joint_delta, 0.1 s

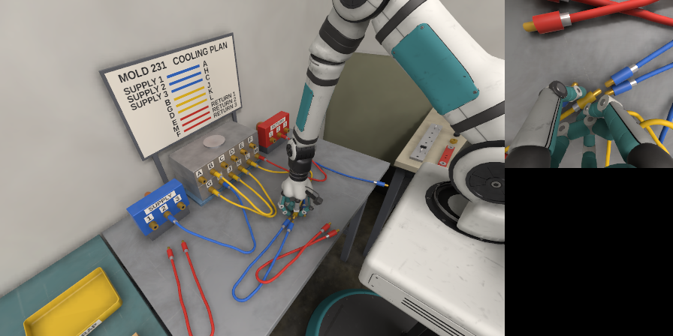R joints 6 43 124 27 17 -51, 444 -5 16, -4 14 -99, 95 32 1, 28, tips 0 -21 146, -15 4 119, 13 19 146, -12 18 146, 21 7 91. Torso joints 774. Base. Camera 140 459 678, 57 -53 -63, -73 -68 -9

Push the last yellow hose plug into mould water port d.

R503501499498500499501t500501499i499501498m500500500r497500501l500499503 B500500500
